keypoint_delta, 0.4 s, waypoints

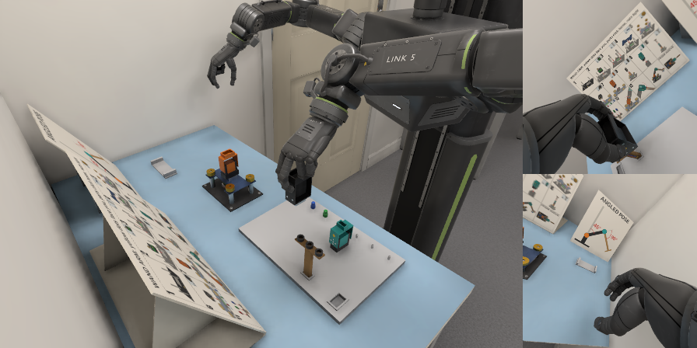R -131 344 998, 0 100 1, -96 1 -29, 35, tips 13 15 105, 20 63 105, 5 63 105, -9 34 55, -18 32 50. L 54 346 472, 1 100 0, 78 0 63, 38, tips 12 -13 104, 19 -64 105, 5 -64 105, -8 -35 47, -18 -34 43. Base. Camera 557, -2 57 82, 100 4 0

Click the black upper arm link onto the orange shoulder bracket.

R500500501504500501496500498t500500500i500500500m500500500r500500500l500500500 L404482653489499492511499510t501481496i499510499m500509498r500500501l500500500 B500500500
